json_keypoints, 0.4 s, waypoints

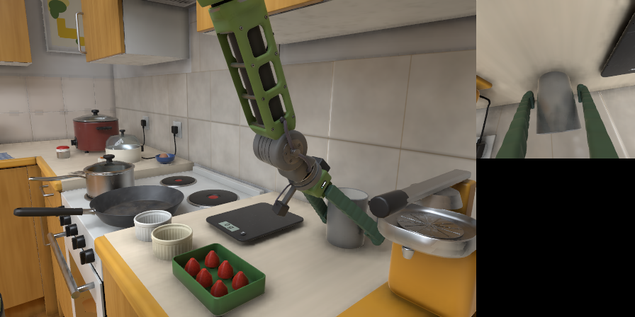R 879 7 39, 75 -4 -66, 5 100 0, 122. Camera 227 -391 351, 60 77 -21, 79 -61 1
{"arm": {"points": [789.1, 11.5, 118.1, 875.2, -64.1, 38.5, 882.6, 77.7, 38.6]}}

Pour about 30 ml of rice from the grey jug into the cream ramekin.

{"arm": {"points": [788.3, 11.3, 118.5, 875.5, -44.2, 39.1, 880.8, 57.7, 39.1]}}
